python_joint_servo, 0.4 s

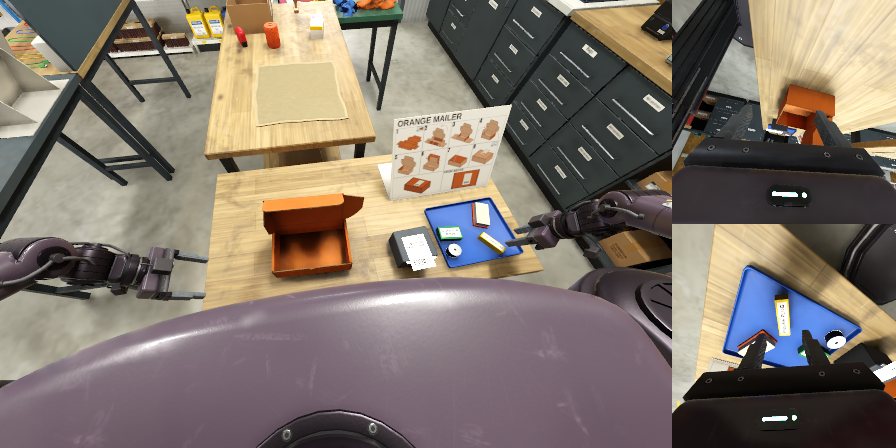R joints 69 94 -114 75 -35 24 43, 315 -618 108, 23 16 -96, -59 81 -1, 51. L joints 82 92 -118 106 -48 33 21, 311 323 172, -3 -67 -74, 99 9 -12, 90. Torso joints 873. Base. Head -9 63. Camera 116 -7 764, 45 -7 -89, -15 -99 0
right.servo_j([1.208, 1.632, -1.981, 1.307, -0.619, 0.413, 0.756])
right.gripper.move(0.051)
left.servo_j([1.437, 1.601, -2.054, 1.849, -0.846, 0.571, 0.361])
left.gripper.move(0.090)
torso.move(0.873)
base.move(0.000, 0.000, 0.000)
head.move(-0.150, 1.099)

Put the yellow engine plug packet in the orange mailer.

right.servo_j([1.206, 1.629, -1.984, 1.300, -0.617, 0.417, 0.756])
left.servo_j([1.439, 1.601, -2.053, 1.853, -0.845, 0.568, 0.364])
